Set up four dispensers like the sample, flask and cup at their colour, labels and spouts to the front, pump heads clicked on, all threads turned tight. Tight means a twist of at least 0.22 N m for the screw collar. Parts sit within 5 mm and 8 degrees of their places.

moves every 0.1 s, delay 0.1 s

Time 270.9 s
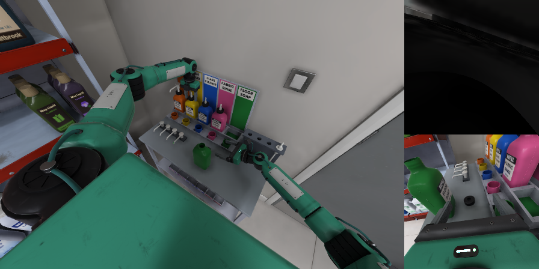C550 R529662363423530556559500581100e608629247 L483641444501600501588499452059e436569365

R522491485501505500500 L501481498500501500500
R515493489500510500500 L501471496e499486501
R510494492500514500500 L502474487500502500500
R506495493500515500500 L503483478500503500500
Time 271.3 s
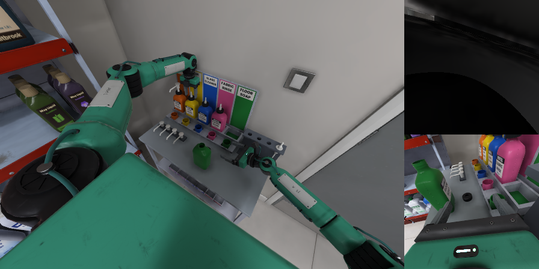C550 R536659358429530564567500574100e616627241 L483633444501600501587500451059e434566365

R495491493501512502500 L505492474500503500500
R493491494501508502500e522420553 L504496475500503500500
R506498494500509500500e510427547 L504499476
R512502493499509499500e502455528 L504500476499503500500
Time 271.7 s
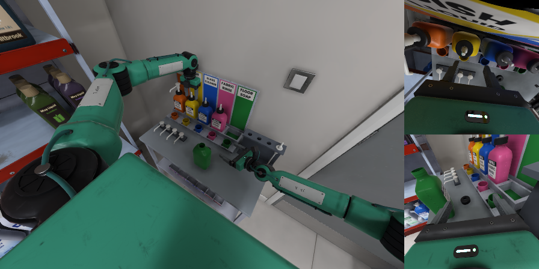C550 R536657356440528575578500563100e628604253 L485631434501600501585500447059e425563363

R510501493500509499500 L506499474
R502498492500512500500 L508498463500504500500
R498498489500516500500 L510500451500505500500
R495497487500518499500 L510501443500506500500
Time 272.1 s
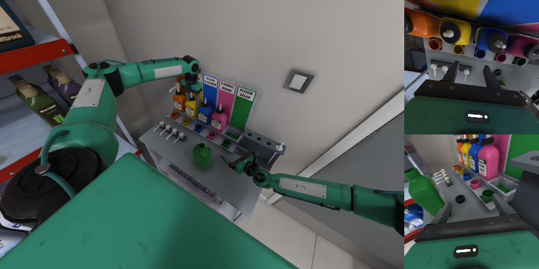C550 R539658354453529583587500549100e628591261 L488631421501600501582500443059e418563361

R493499486500519499500e486504513 L511501441499506500500
R492499486500520500500e483511512 L511501441499506500500
R491500485500520500500 L512501441499506501500
R490499485500519500500 L512501441500506501500e493497497
